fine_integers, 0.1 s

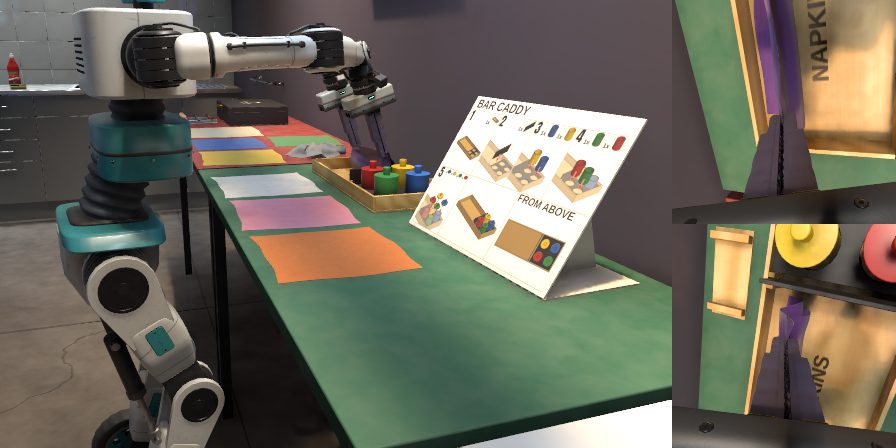R 645 -50 97, 32 -3 -95, -94 11 -33, 2. L 665 138 95, 33 -4 -94, -94 11 -33, 2. Base. Camera -180 -1364 361, 44 85 -29, 89 -46 1
64511,-4952,9662,-19217,21655,-3586,196,66461,13761,9458,-19218,21672,-3731,174,0,0,0

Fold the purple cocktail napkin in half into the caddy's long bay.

63519,-4836,8858,-19271,21508,-3733,167,65360,13937,8659,-19320,21605,-3694,94,0,4,1
